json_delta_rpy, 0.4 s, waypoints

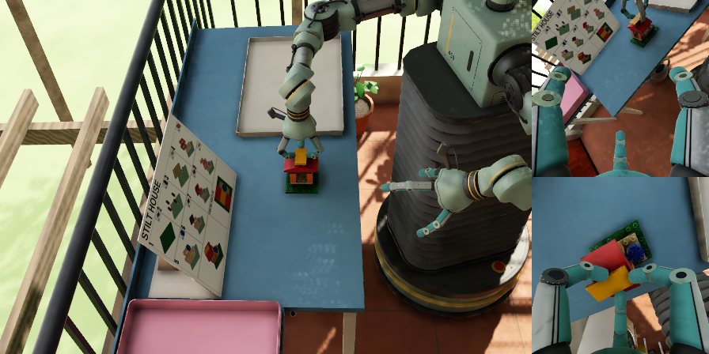R 548 2 108, 0 0 -100, -98 -21 0, 32, tips 0 -27 133, 19 10 131, -21 13 133. L 386 366 279, 57 -51 -64, -68 -73 -2, 142, tips 0 82 147, 71 -41 147, -71 -41 147. Base. Camera 805 1111 1332, -9 -65 -76, -97 23 -9

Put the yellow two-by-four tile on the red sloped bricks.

{"right": {"position": {"x": 0.0, "y": -0.9, "z": -4.1}, "rotation": {"roll": 0.2, "pitch": -0.2, "yaw": 0.0}, "grip": 0.12, "thumb": {"thumb_x": 0.0, "thumb_y": 2.8, "thumb_z": -1.5}, "index": {"index_x": 0.3, "index_y": 0.1, "index_z": 0.1}, "middle": {"middle_x": 2.1, "middle_y": -3.6, "middle_z": -1.9}}, "left": {"position": {"x": -0.1, "y": 0.4, "z": -0.2}, "rotation": {"roll": -0.1, "pitch": 0.0, "yaw": 0.0}}}
